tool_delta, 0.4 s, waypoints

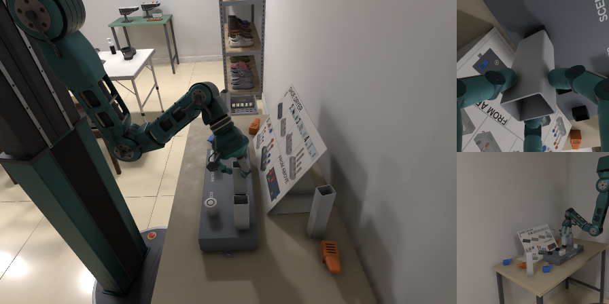R 2 508 556, 18 97 15, -52 -4 86, 35, tips 0 -27 151, 22 13 151, -22 13 151. Base. Camera 689, -3 62 78, 100 6 0

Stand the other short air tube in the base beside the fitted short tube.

R502499509501500500485t500509496i493493496m509490495 B500500500
